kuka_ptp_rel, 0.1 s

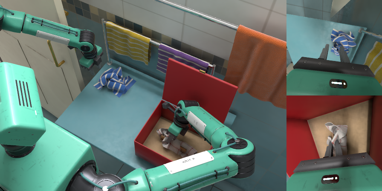R joints 85 41 -118 92 -73 63 -46, 523 -216 48, -30 17 -94, 95 2 -31, 9. L joints 102 41 -124 100 90 -61 -33, 606 242 158, 9 0 -100, 100 0 9, 36. Torso joints 698. Base. Camera -87 -480 1328, 48 31 -82, 53 -85 -1

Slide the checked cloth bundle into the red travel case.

R: PTP_REL {A1 -0.02, A2 -0.07, A3 0.08, A4 -0.21, A5 0.14, A6 0.13, A7 -0.15}
R: GRIP(24.4)
